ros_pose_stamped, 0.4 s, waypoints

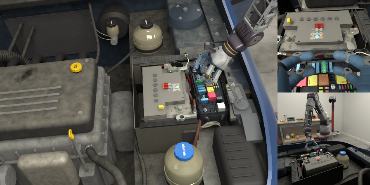R 736 -355 31, 67 -1 -74, -3 -100 -1, 38, tips 18 -27 131, 18 27 131, -18 27 131, -18 -27 130. Camera 923 535 889, 5 -70 -72, -99 4 -11
pose: {position: {x: 0.7358, y: -0.3553, z: 0.0314}, orientation: {x: 0.932, y: -0.016, z: 0.362, w: 0.001}}
gripper: {position: 0.0377}
thumb: {thumb_x: 0.0184, thumb_y: -0.0268, thumb_z: 0.1305}
index: {index_x: 0.0184, index_y: 0.0269, index_z: 0.1310}
middle: {middle_x: -0.0184, middle_y: 0.0270, middle_z: 0.1306}
ring: {ring_x: -0.0184, ring_y: -0.0270, ring_z: 0.1304}

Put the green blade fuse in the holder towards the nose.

pose: {position: {x: 0.7360, y: -0.3556, z: 0.0303}, orientation: {x: 0.932, y: -0.014, z: 0.363, w: -0.001}}
gripper: {position: 0.0378}
thumb: {thumb_x: 0.0184, thumb_y: -0.0267, thumb_z: 0.1305}
index: {index_x: 0.0184, index_y: 0.0265, index_z: 0.1309}
middle: {middle_x: -0.0184, middle_y: 0.0190, middle_z: 0.1346}
ring: {ring_x: -0.0184, ring_y: -0.0190, ring_z: 0.1345}
